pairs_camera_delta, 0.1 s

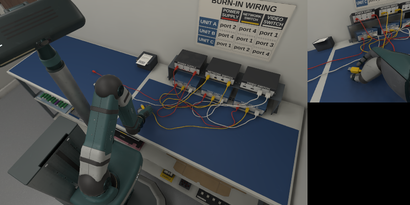R -65 34 1190, -27 -18 95, 90 -39 18, 18, tips 16 24 124, 15 71 126, 6 43 74. Base. Camera 1819, -10 -61 -78

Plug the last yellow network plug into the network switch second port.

position x=+0 y=+1 z=+2 rotation rx=-0.3 ry=+0.0 rz=+0.0 grip=-6 thumb thumb_x=-1 thumb_y=+4 thumb_z=+0 index index_x=+0 index_y=-6 index_z=+0 middle middle_x=+0 middle_y=+1 middle_z=-1 | base forward=+0 left=+0 turn_left=+0.0
